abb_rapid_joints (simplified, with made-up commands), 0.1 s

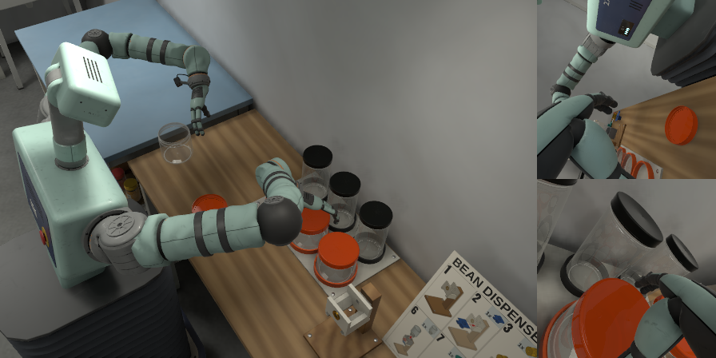R joints 109 61 -110 110 85 -88 148, 557 -231 95, 3 1 -100, 76 -64 2, 81, tips 13 -28 93, 18 106 93, 3 107 94. L joints 81 75 -69 101 -52 80 55, 450 154 189, 6 -42 -90, 58 75 -32, 81, tips 13 28 92, 18 -107 92, 4 -108 93. Torso joints 191. Base. Camera 7 -872 1173, 37 57 -74, 84 -54 0
T_ROB_R: MoveAbsJ [108.7,60.8,-110.0,109.6,85.1,-87.6,147.6], v10, fine, tool0;
T_ROB_R: g_MoveTo 80.6;
T_ROB_R: Set_thumb [13.0,-27.7,92.9];
T_ROB_R: Set_index [17.6,105.7,93.2];
T_ROB_R: Set_middle [3.4,106.6,94.2];
T_ROB_L: MoveAbsJ [81.3,75.0,-69.3,100.9,-52.3,80.0,54.7], v10, fine, tool0;
T_ROB_L: g_MoveTo 80.6;
T_ROB_L: Set_thumb [12.9,28.2,91.8];
T_ROB_L: Set_index [18.1,-107.0,91.8];
T_ROB_L: Set_middle [3.8,-107.6,93.3];
Set_torso [191.0];
Set_base [0.0,0.0,0.0];

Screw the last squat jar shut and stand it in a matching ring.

T_ROB_R: MoveAbsJ [108.7,60.8,-110.0,109.6,85.0,-87.6,147.6], v10, fine, tool0;
T_ROB_R: Set_thumb [13.4,-27.9,93.1];
T_ROB_R: Set_index [17.7,106.2,93.5];
T_ROB_R: Set_middle [3.4,106.7,93.5];
T_ROB_L: MoveAbsJ [84.1,65.8,-73.9,102.1,-59.5,79.7,58.1], v400, fine, tool0;
T_ROB_L: Set_thumb [12.8,27.6,92.5];
T_ROB_L: Set_index [18.0,-107.0,91.7];
T_ROB_L: Set_middle [3.8,-107.6,93.2];
Set_base [0.1,-0.1,0.0];
